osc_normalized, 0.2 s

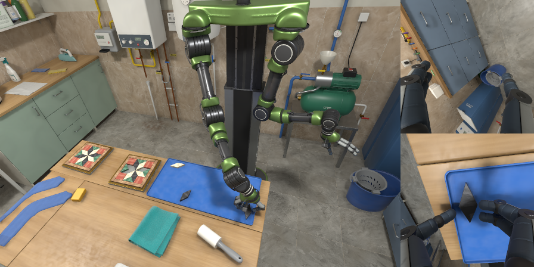R 585 160 878, 0 0 -100, -2 -100 0, 37, tips 0 -27 129, 12 27 131, -12 27 131. L 156 585 951, 17 68 -71, -48 -58 -66, 126, tips 0 75 145, 12 -74 147, -12 -74 147. Base. Camera 1182 211 1874, -70 -30 -65, -32 94 -9

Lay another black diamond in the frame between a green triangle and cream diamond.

[0.004, -0.003, -0.005, 0.000, 0.000, 0.000, 0.42, 0.000, 0.000, 0.000, 0.000, 0.000, 0.000, 0.000, 0.000, 0.000, -0.001, -0.002, 0.001, 0.000, 0.000, 0.000, -1.00, 0.000, 0.000, 0.000, 0.000, 0.000, 0.000, 0.000, 0.000, 0.000, 0.000, 0.000, 0.000]
